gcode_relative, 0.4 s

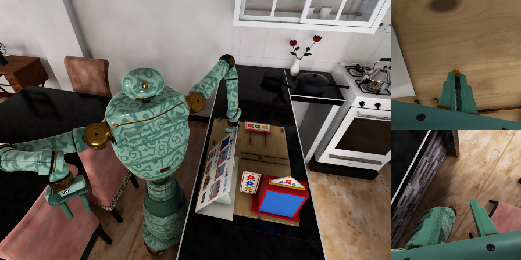R 310 -381 365, 33 0 -94, 0 -100 0, 46. L 80 497 77, 3 1 -100, -46 89 0, 5. Base. Camera 820 -213 1071, -63 37 -68, 51 86 -1

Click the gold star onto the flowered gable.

T2 G91 G1 X52.5 Y70.9 Z45.3 A9.6 B-9.0 C-7.0 S0.0
